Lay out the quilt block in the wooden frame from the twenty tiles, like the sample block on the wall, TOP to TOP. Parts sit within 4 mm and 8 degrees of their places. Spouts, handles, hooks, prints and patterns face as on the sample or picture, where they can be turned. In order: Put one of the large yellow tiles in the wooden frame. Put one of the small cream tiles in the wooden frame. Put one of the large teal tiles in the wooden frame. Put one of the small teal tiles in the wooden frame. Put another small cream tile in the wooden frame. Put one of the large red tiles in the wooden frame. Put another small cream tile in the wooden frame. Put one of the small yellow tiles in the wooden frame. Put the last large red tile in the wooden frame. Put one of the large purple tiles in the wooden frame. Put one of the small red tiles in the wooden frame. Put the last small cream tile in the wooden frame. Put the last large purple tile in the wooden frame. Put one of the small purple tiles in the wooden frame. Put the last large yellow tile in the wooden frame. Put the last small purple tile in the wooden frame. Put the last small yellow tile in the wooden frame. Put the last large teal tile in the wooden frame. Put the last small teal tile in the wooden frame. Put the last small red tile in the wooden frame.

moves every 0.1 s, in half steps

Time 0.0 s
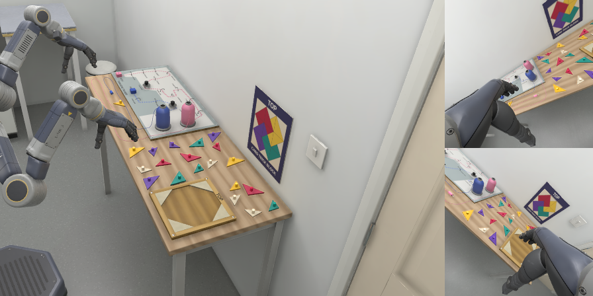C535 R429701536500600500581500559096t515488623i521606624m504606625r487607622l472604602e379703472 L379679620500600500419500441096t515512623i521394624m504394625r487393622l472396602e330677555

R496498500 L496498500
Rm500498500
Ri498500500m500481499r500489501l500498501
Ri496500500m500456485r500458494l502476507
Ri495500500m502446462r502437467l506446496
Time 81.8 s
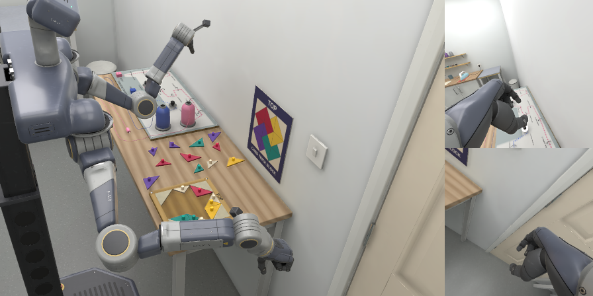C535 R554736443500600500590500545018t515524625i515570626m507543574r490540566l478539560e456690414 L482676675528583547546531417017t515475624i515430625m506457574r490460566l478461560e440700592

L556558448504526504500e454552527
L556578438497528510500e453548521
L553596431493528514500e453542517
L543608425491528515500e453540513
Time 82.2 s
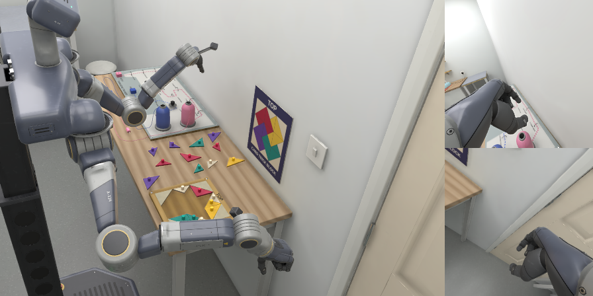C535 R554736443500600500590500545018t515524625i515570626m507543574r490540566l478539560e456690414 L495692661531586541526534410017t515475624i515430625m506457574r490460566l478461560e430711597

L529618420487526517500e453538511
L518622417485524519500e455532509
L506622416483522521500e460528505
L496620416481520521500e462526503
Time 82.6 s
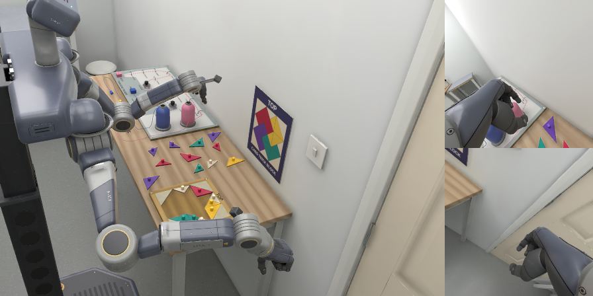C535 R554736443500600500590500545018t515524625i515570626m507543574r490540566l478539560e456690414 L499719643525593527505526404017t515475624i515430625m506457574r490460566l478461560e420719599

L485616417481518521500e464522502
L477606422483516521500e466520500
L471594426483514519500e470518500
L468584434483512517500e474514498
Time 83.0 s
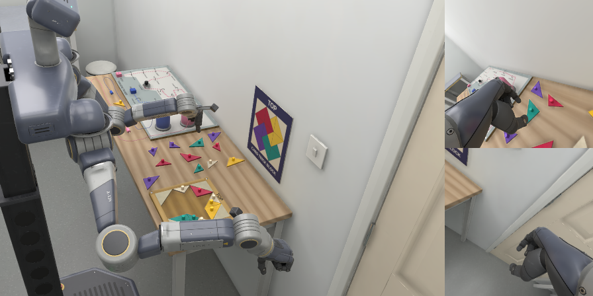C535 R554736443500600500590500545018t515524625i515570626m507543574r490540566l478539560e456690414 L495743624512599512490513401017t515475624i515430625m506457574r490460566l478461560e412724599

L470572442485510515500e480510499
L471558450489508513500e484508499
L475544460491506511500e490506497
L480530473491504507500e492504497
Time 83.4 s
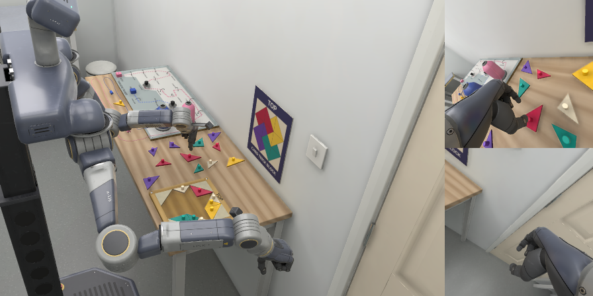C535 R554736443500600500590500545018t515524625i515570626m507543574r490540566l478539560e456690414 L489757613502600503483503402017t515475624i515430625m506457574r490460566l478461560e407726598

L487518483494502506500e496502500
L492506493
hold
hold
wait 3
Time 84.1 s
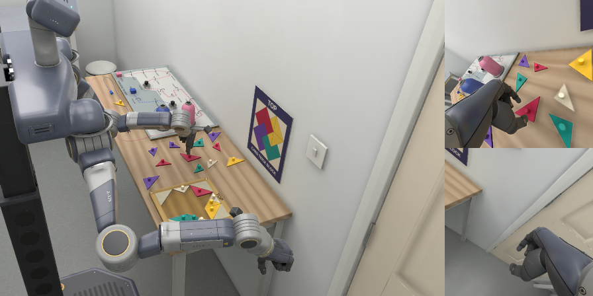C535 R554736443500600500590500545018t515524625i515570626m507543574r490540566l478539560e456690414 L487759610500600500482500402017t515475624i515430625m506457574r490460566l478461560e407726598

L498498502
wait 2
L496514502t500495500i500505500
L496530504t500489501i501511501
L496534502i501511500
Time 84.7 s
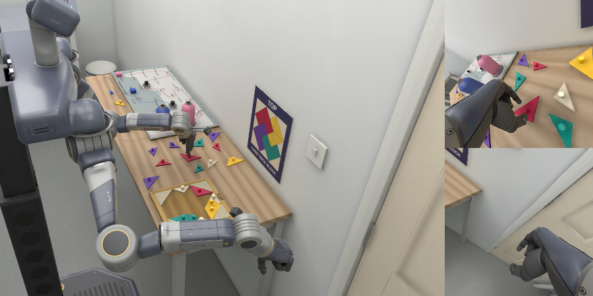C535 R554736443500600500590500545018t515524625i515570626m507543574r490540566l478539560e456690414 L487763611500600500482500402010t515471624i515435626m506457574r490460566l478461560e406727597

L498526500t500498499i500503499
L498514500t500493498i501507498m500500497r500500497l500500498
Lt500498500i500502500m499500500r500501500l501500500
Lt500494499i501505499m500500499r500500499l501500499
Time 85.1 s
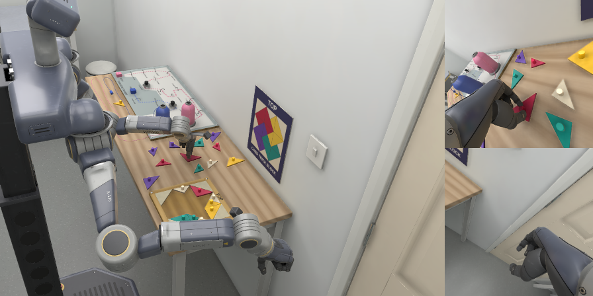C535 R554736443500600500590500545018t515524625i515570626m507543574r490540566l478539560e456690414 L487766610500600500482500402001t515465624i516441625m506457573r490460565l479461559e405728597

Lm500500497r500499498l500500498
Li501506498r500500497l500500497
Lm500500497r500500497
L498496502m500500497r500500497l501499498
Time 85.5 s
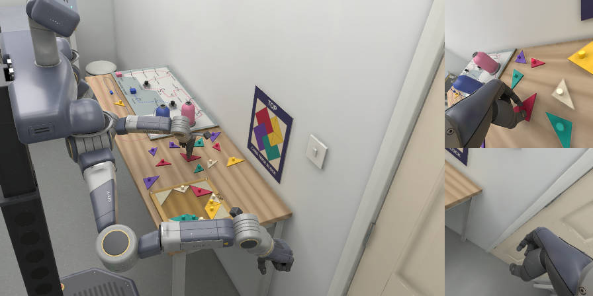C535 R554736443500600500590500545018t515524625i515570626m507543574r490540566l478539560e456690414 L487766610500600500482500402001t515465624i516442625m506456570r490460562l479461556e405728597

L498480502m500500497l500499498
L498464500500502498500
L498456496500512498500m500500498r500499499l500500499
L499456488500522500500
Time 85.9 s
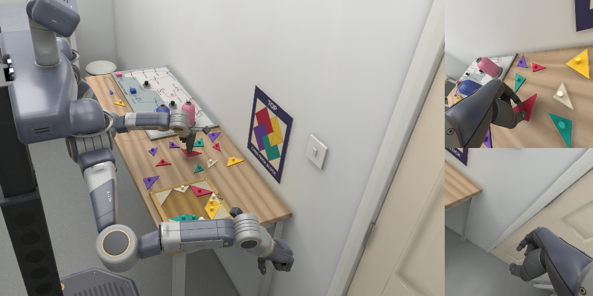C535 R554736443500600500590500545018t515524625i515570626m507543574r490540566l478539560e456690414 L487759610500600500476500403001t515465624i516442625m506456567r490459560l478460554e405727597

L504462472500530500500
L509470458500536500500e499498508
L509480451500540500500e500498506
L509486449500538500500
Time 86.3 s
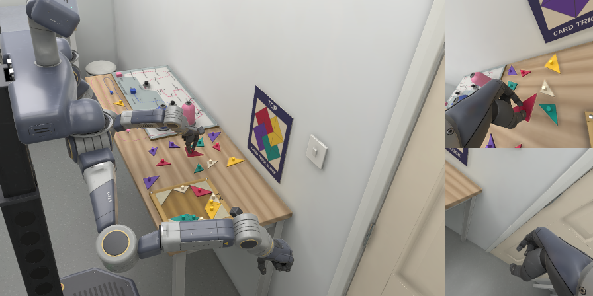C535 R554736443500600500590500545018t515524625i515570626m507543574r490540566l478539560e456690414 L489753600500600500451500413001t515465624i516442625m506456566r490459560l479460554e404727599

L510492447500538500500
L512494445500538500500
L512496445500538500500
L510498445500538500500
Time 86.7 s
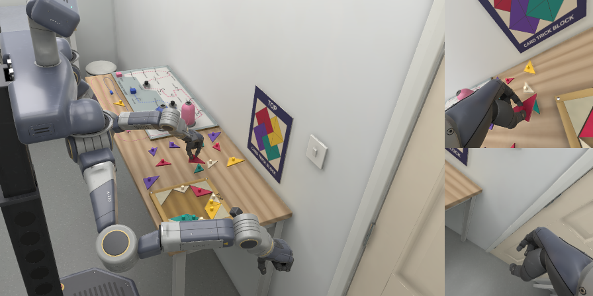C535 R554736443500600500590500545018t515524625i515570626m507543574r490540566l478539560e456690414 L492752588500600501428500430001t515465624i516442625m506456566r490459560l479460554e404727598

L510500445498538500500
L512500447498538498500e504496506
L512498447500538498500t501495499i500505499r500499499
L510498447500538500500
